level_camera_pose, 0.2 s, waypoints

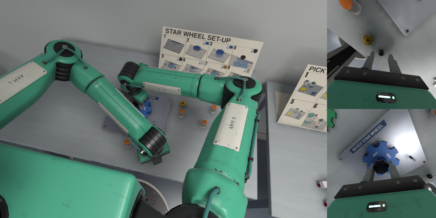R -112 751 429, 1 100 0, 79 0 -62, 41. L -32 784 198, 0 100 1, 92 0 39, 42. Base. Camera 825, 1 88 47, 100 -1 0
R472688357501600500579500438041 L492696300500600501592500539042 B500500500

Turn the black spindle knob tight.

R472688357501600501496501400031 B500501500
